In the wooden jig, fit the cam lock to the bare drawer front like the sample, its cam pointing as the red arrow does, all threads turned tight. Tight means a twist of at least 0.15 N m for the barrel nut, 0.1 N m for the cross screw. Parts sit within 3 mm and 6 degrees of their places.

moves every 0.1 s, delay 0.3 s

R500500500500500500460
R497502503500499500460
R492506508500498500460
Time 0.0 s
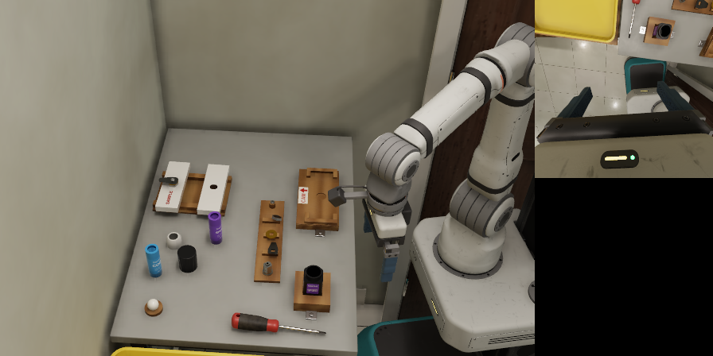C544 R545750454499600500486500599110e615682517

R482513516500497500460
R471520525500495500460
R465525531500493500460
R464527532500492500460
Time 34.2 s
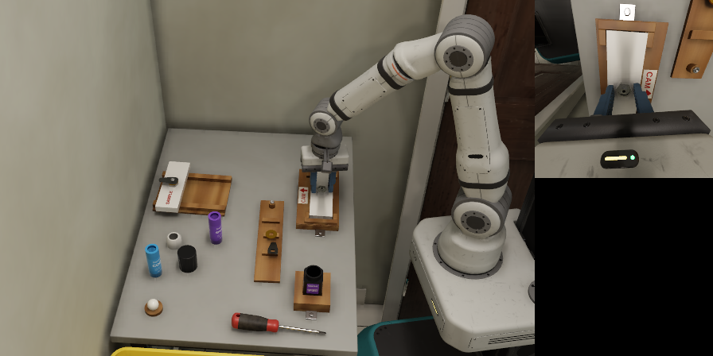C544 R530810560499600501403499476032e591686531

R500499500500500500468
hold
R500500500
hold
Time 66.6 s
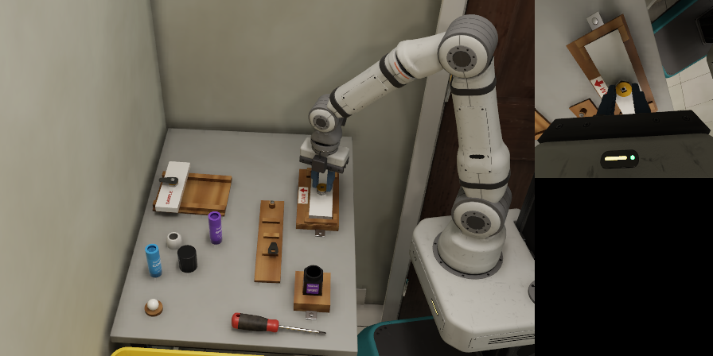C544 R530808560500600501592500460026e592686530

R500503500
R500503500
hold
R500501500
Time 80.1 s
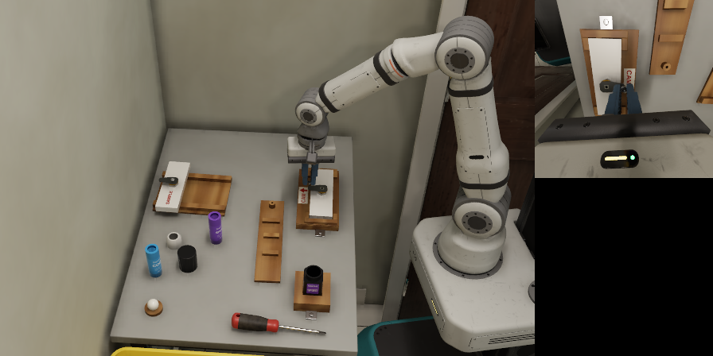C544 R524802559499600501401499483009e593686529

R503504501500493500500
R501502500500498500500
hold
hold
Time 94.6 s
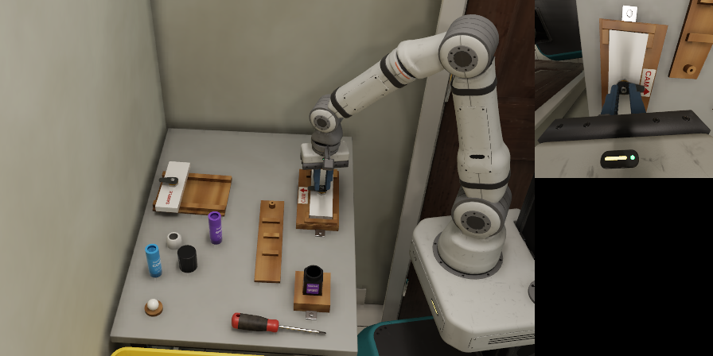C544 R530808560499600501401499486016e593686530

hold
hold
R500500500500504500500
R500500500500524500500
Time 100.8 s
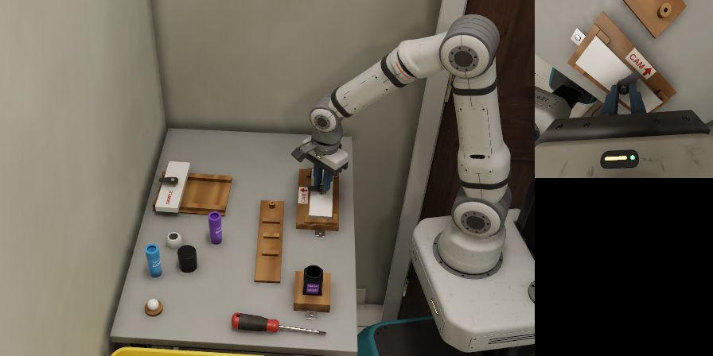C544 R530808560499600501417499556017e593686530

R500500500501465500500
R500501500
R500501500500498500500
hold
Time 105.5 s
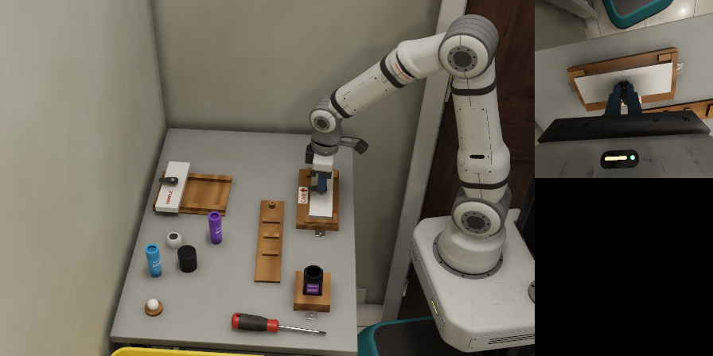C544 R530808560499600501483501401009e592686530

hold
R500499500
R500498500500496500500
R500498500500477500500
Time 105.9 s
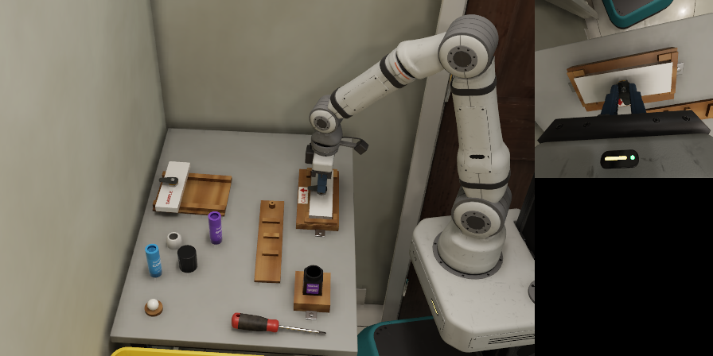C544 R530808560499600501483501402017e592686530

R500499500500456500500
R500500500500445500500
R500500500500442500500
R501500500500442500500
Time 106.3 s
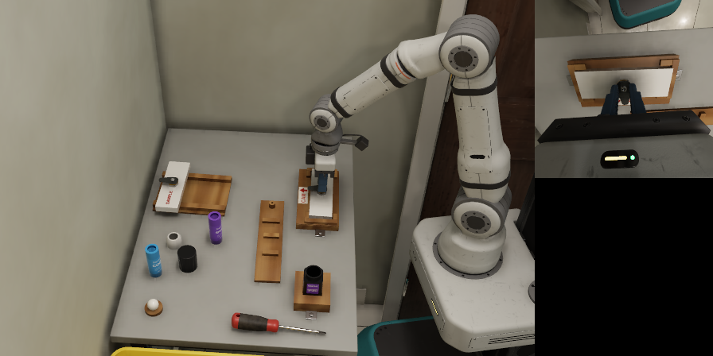C544 R530808560499600501515501401017e593686530

R500500500500442500500
R500500500500442500500
R500500500500443500500
R500500500500443500500
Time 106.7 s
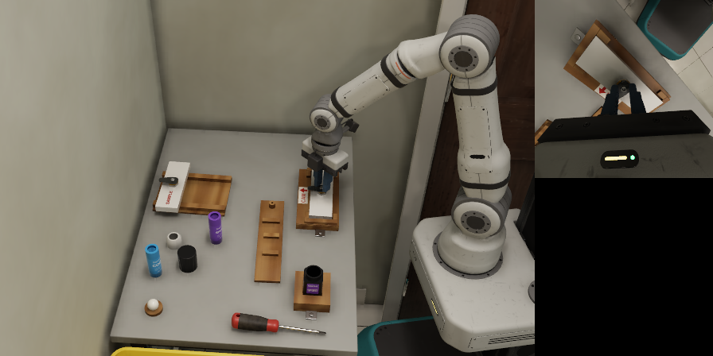C544 R530808560499600501583501445017e593686530

R500500500501442500500
R500500500501442500500
R500499500500442500500
R500499500500442500500
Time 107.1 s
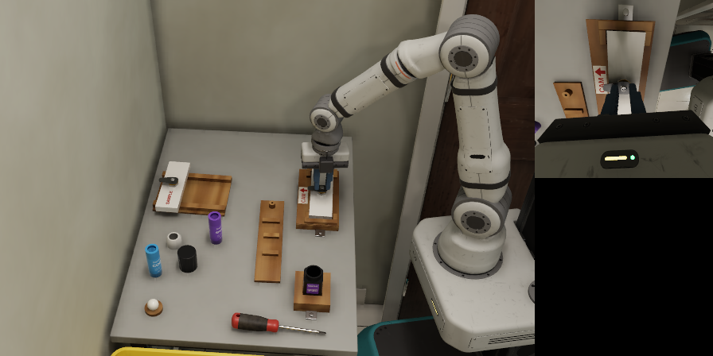C544 R530808560499600501597501525017e593686530

R500500500500443500500
R501500500501443500500
R500500500501442500500
R500500500501442500500
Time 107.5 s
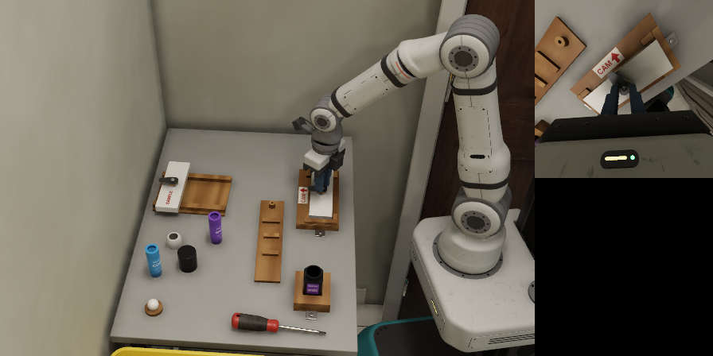C544 R530808560499600500547500588017e593686530

R500500500500442500500
R500500500500442499500
R500499500501443500500
R500500500501443500500
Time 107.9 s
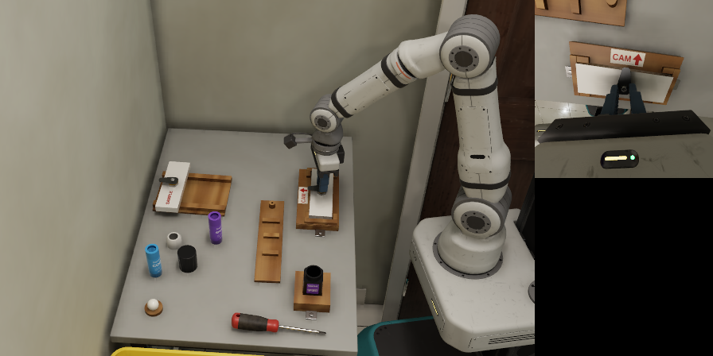C544 R530808560499600501466499594017e593686530

R501500500500442500500
R500500500500442500500
R500499500500442500500
R500499500501442500500
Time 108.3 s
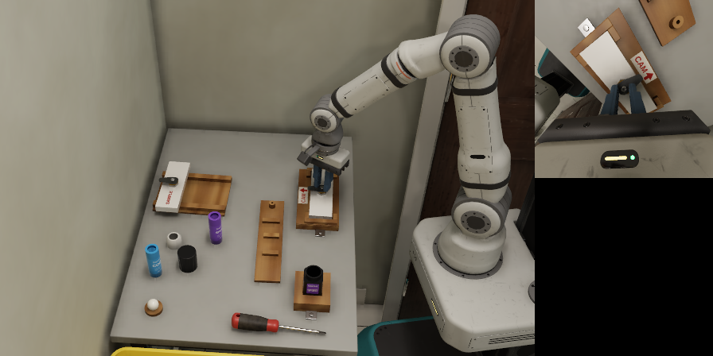C544 R530808560499600501407499537017e593686530

R500500500501446500500
R500501500500466500500
R500501500500487500500
hold
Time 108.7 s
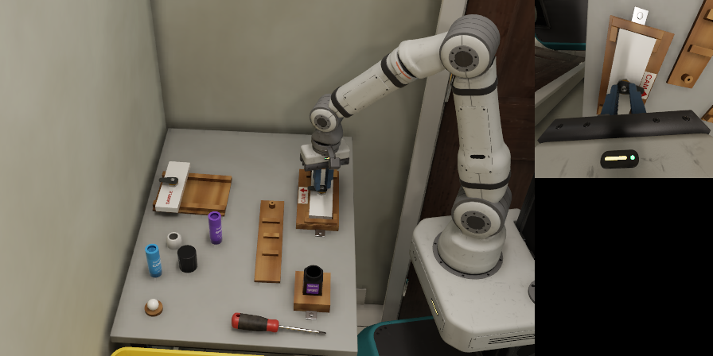C544 R530808560499600501409500458017e593686530

hold
R500500500500500500493
hold
hold
hold
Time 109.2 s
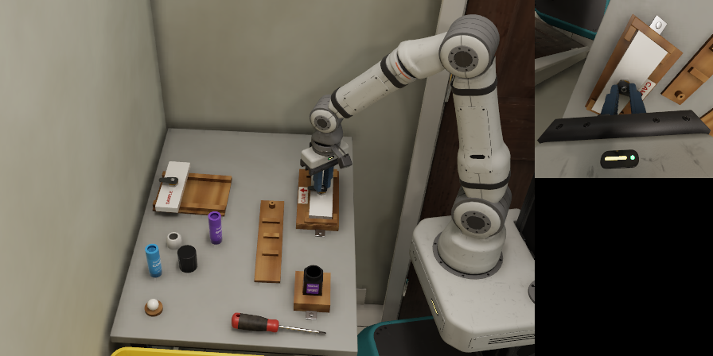C544 R530808560499600501415500447017e592686530

R500500500500500500496
hold
R500500500500504500500
R500500500500524500500
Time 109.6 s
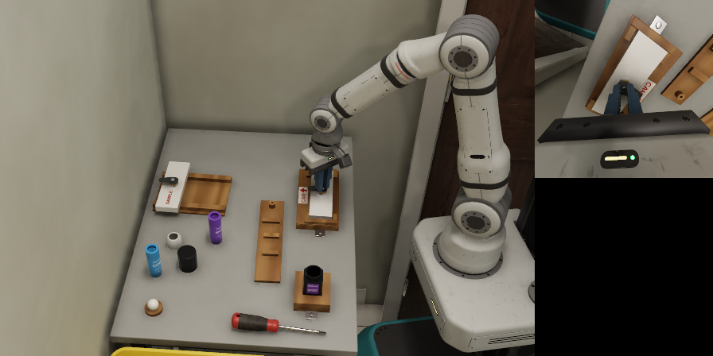C544 R530808560499600501415500447009e592686530

R500500500500545500500
R500500500499555500500
R500500500499557500500
R500500500500558500500
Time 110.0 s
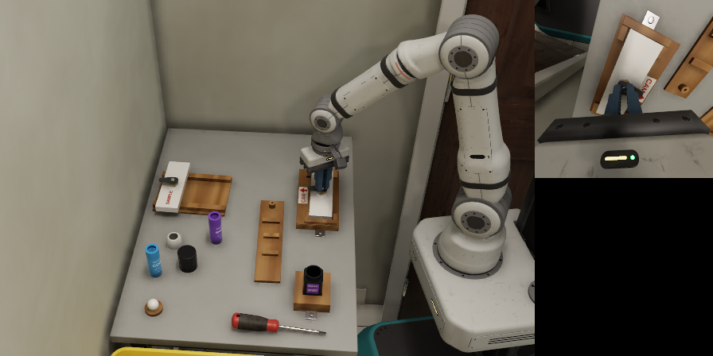C544 R530808560499600501403499478009e592686530

R500500500500558500500
R500500500500557500500
R500500500500557500500
R500500500500558500500
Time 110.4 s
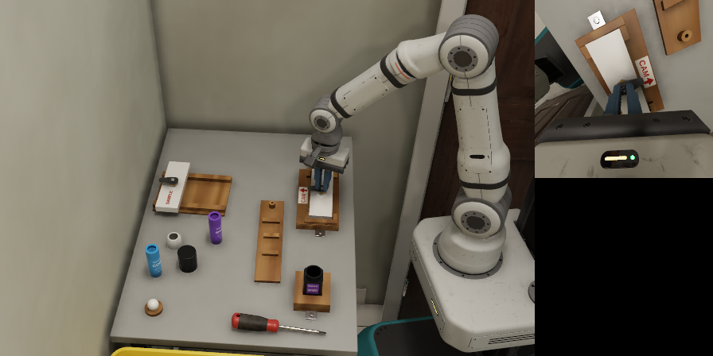C544 R530808560499600501418499557009e592686530

R500500500499558500500
R501500500499558501500
R501500500500558500500
R500500500500558500500
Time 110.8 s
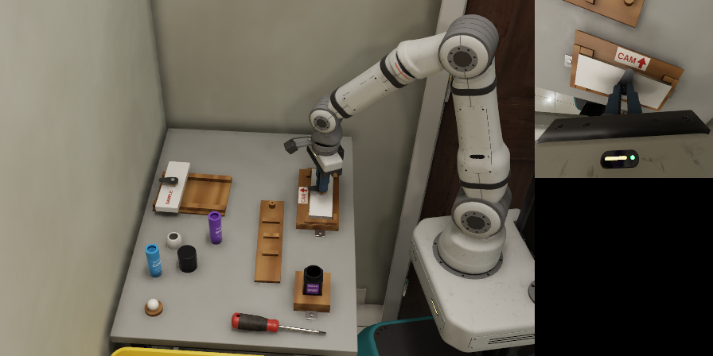C544 R530808560499600501487499599009e592686530

R500500500499557500500
R500500500499557500500
R500500500500558500500
R500500500500558500500
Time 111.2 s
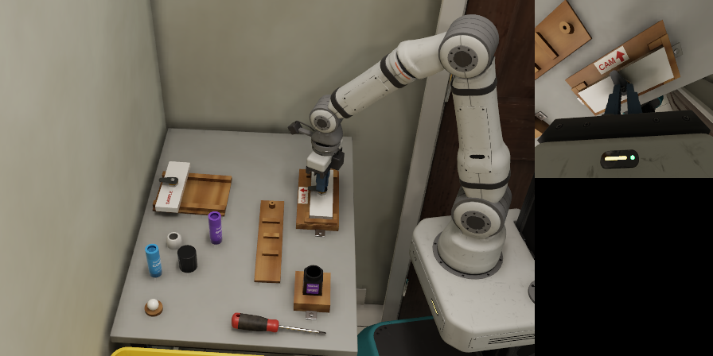C544 R530808560499600501565500576009e592686530

R500500500500558501500
R500500500499558501500
R500500500499558500500
R500500500500557500500
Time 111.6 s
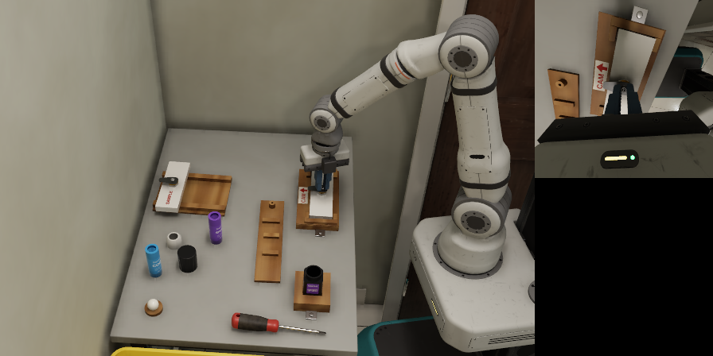C544 R530808560499600501600501503009e592686530

R500500500500557500500
R500500500500558500500
R500500500500558500500
R500500500500558500500
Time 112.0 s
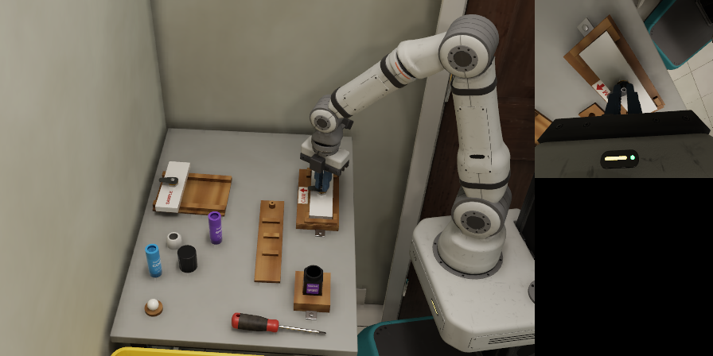C544 R530808560499600501569502428009e592686530

R500500500500554501500
R500500500500535500500
R500500500500514500500
hold
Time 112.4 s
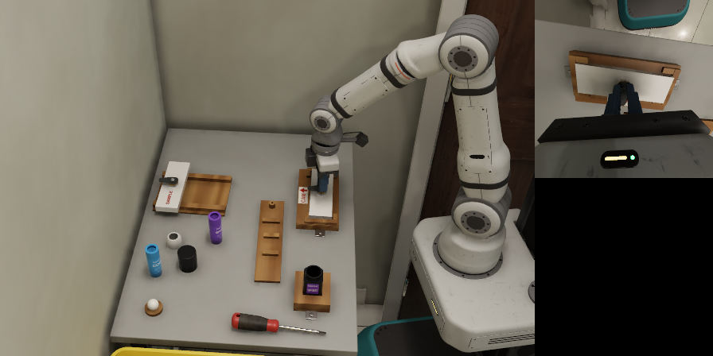C544 R530808560499600501495501400009e592686530

R500500500500500500497
R500500500500500500508
hold
hold
hold
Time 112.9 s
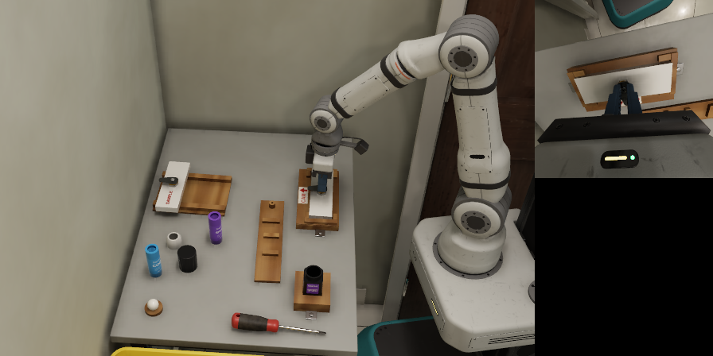C544 R530808560499600501483501402009e592686530

hold
hold
R500498500
R500493500e500493500
R500485500e499485500
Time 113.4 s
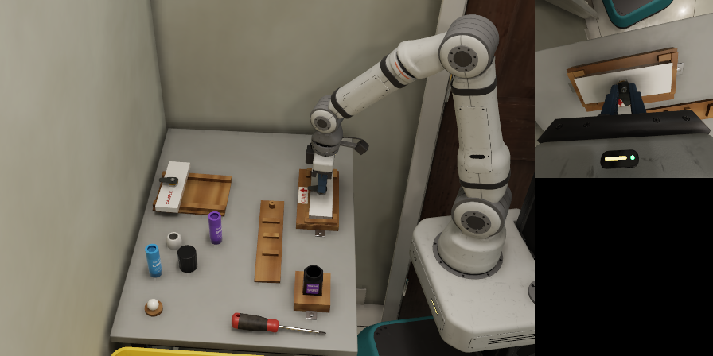C544 R530808560499600501483501402017e592686530

R500478500e500479500
R500473500e503477499
R500473500e503477499
R500476500e501478500
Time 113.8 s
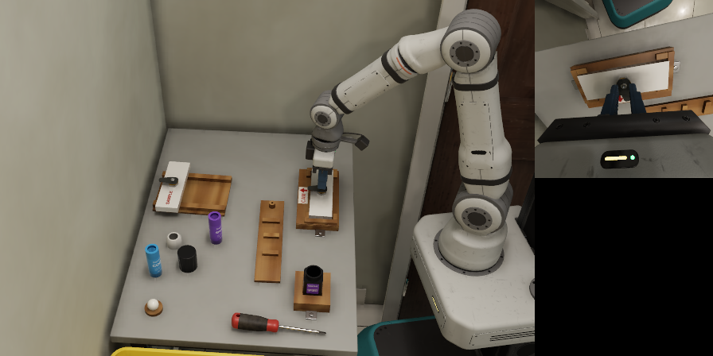C544 R530803560499600501483501402017e593681530

R500479500e500479500
R500480500e499479501
R500479500e499479501
R500479500e499479501
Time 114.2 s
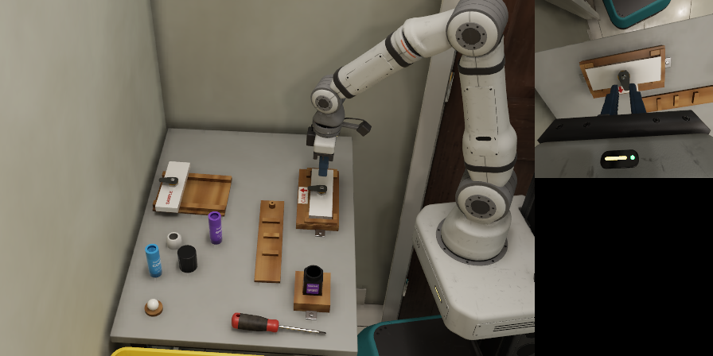C544 R530792560499600501483501402017e594671529

R500480500e499479501
R500483500e497480502
R500490500e496485502
hold
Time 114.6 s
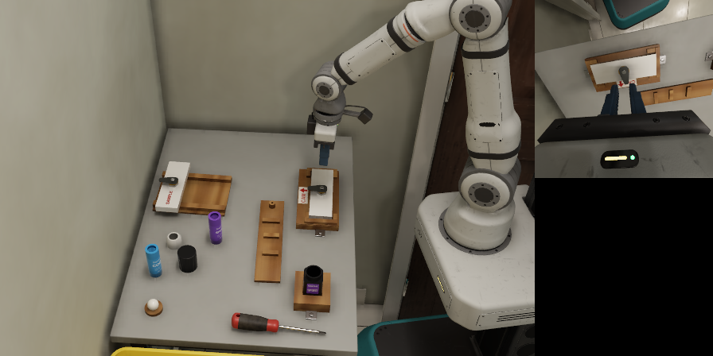C544 R530783560499600501483501402017e593662529

hold
hold
hold
hold
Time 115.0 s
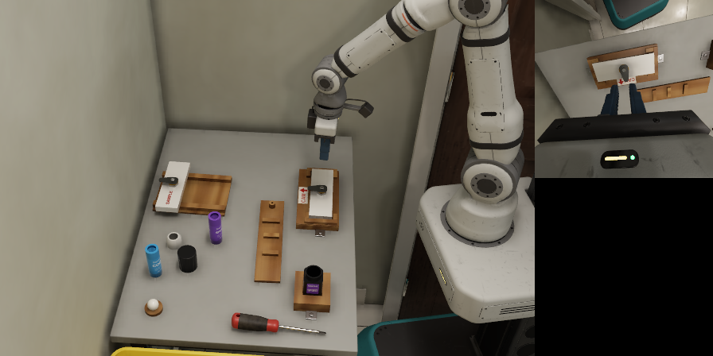C544 R530781560499600501483501402017e592658530

R497500495500495502528
R494502489500489504500
R488504478500480506500
R483506469500472508500
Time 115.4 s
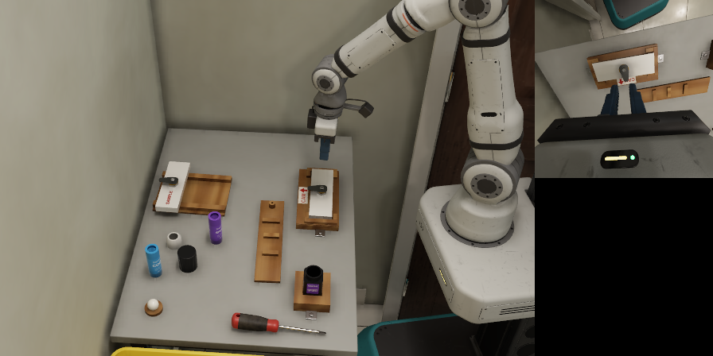C544 R529781560498600501485501401017e592658530

R481507464499468510500
R481507464497468510500
R481507463496468510500
R481507462495467510500
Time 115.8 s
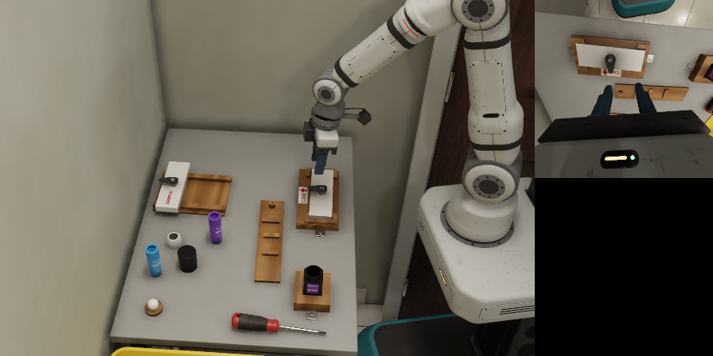C544 R523783548487599499521501402045e592658527

R482506461494467509500
R482506462493467508500
R482507462492467507500
R483507461491467506500
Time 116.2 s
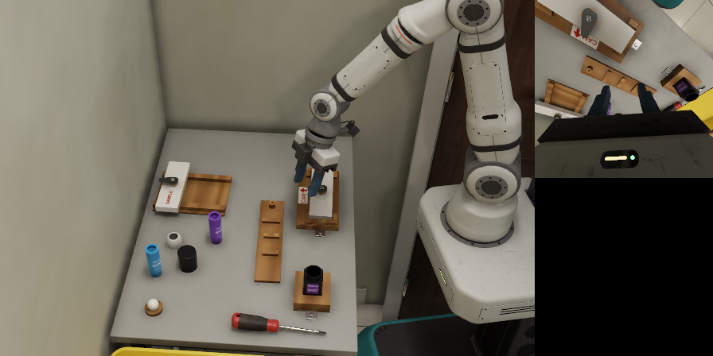C544 R515786532478596484563502423045e587659526

R485506461490468505500
R485506461489468504500
R485507462489467503500
R486508462489467502500
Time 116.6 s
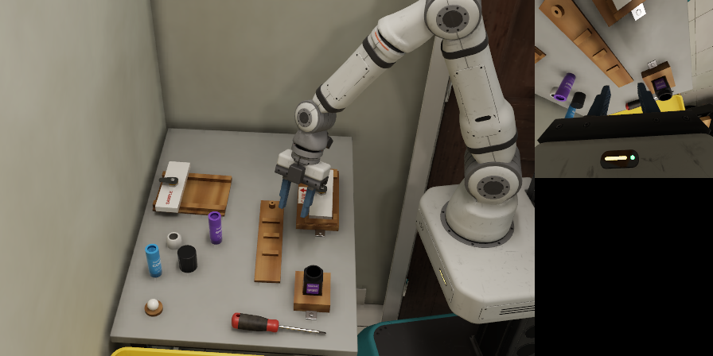C544 R508790516483592464592501460045e576663526

R487508463489468500500
R488508464490468499500
R489508465490468498500
R489509466490468497500
